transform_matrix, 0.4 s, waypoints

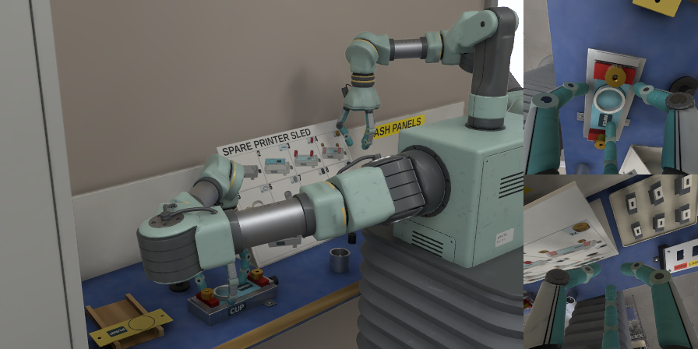R 527 -182 220, 0 0 -100, -70 -72 0, 35, tips 0 -25 146, 22 12 147, -22 13 147. L 340 361 44, 0 0 -100, 71 70 0, 77, tips 0 44 146, 38 -22 146, -45 -26 147. Base. Camera -637 947 672, 78 -54 -32, -57 -82 -1
right matrix: 0.717 -0.697 0.002 0.527 -0.697 -0.717 0.002 -0.182 0.000 -0.003 -1.000 0.220; gripper: 0.035; thumb: 0.000 -0.025 0.146; index: 0.022 0.012 0.147; middle: -0.022 0.013 0.147
left matrix: -0.705 0.710 0.000 0.340 0.710 0.705 -0.002 0.361 -0.001 -0.001 -1.000 0.044; gripper: 0.077; thumb: 0.000 0.044 0.146; index: 0.038 -0.022 0.146; middle: -0.045 -0.026 0.147
base: 0.000 0.000 0.000

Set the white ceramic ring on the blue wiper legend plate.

right matrix: 0.717 -0.697 0.003 0.527 -0.697 -0.717 0.001 -0.181 0.001 -0.003 -1.000 0.220; index: 0.022 0.013 0.147; middle: -0.021 0.013 0.146
left matrix: -0.782 0.623 -0.002 0.339 0.623 0.782 0.007 0.334 0.006 0.005 -1.000 0.075; gripper: 0.073; index: 0.038 -0.023 0.146; middle: -0.038 -0.022 0.147
